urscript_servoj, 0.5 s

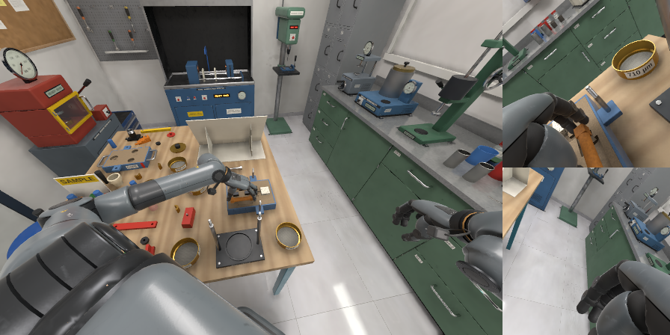R joints 17 77 -24 138 51 -66 47, 501 -215 1109, 0 0 -100, 97 26 0, 26, tips 16 26 124, 25 68 125, 6 68 124, -13 40 66. L joints -2 64 -17 117 74 -52 -28, 476 287 938, 0 0 -100, -60 80 0, 95, tips 16 8 123, 29 -103 124, 6 -104 125, -13 -42 56. Torso joints 781. Base. Head 29 44. Camera 123 40 1539, 62 35 -70, 49 -87 0
servoj([0.2967, 1.3409, -0.4237, 2.4039, 0.8826, -1.1601, 0.8117]) # right
rq_move(187) # right
set_thumb([0.016, 0.026, 0.124]) # right
set_index([0.025, 0.068, 0.125]) # right
set_middle([0.006, 0.068, 0.124]) # right
set_ring([-0.013, 0.040, 0.066]) # right
servoj([-0.0374, 1.1115, -0.2939, 2.0361, 1.2996, -0.9151, -0.4957]) # left
rq_move(3) # left
set_thumb([0.016, 0.008, 0.123]) # left
set_index([0.029, -0.103, 0.124]) # left
set_middle([0.006, -0.104, 0.125]) # left
set_ring([-0.013, -0.042, 0.056]) # left
set_torso([0.781])
set_base([0.000, 0.000, 0.0000])
set_head([0.5106, 0.7744])

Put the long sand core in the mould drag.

servoj([0.2973, 1.3404, -0.4244, 2.4029, 0.8829, -1.1599, 0.8111]) # right
set_thumb([0.017, 0.026, 0.124]) # right
set_ring([-0.013, 0.040, 0.067]) # right
servoj([-0.0122, 1.0879, -0.3230, 2.0043, 1.2828, -0.9098, -0.5026]) # left
rq_move(42) # left
set_thumb([0.017, -0.008, 0.126]) # left
set_index([0.028, -0.094, 0.126]) # left
set_middle([0.006, -0.099, 0.126]) # left
set_ring([-0.013, -0.041, 0.057]) # left
set_base([0.000, 0.000, -0.0001])
set_head([0.5085, 0.7744])
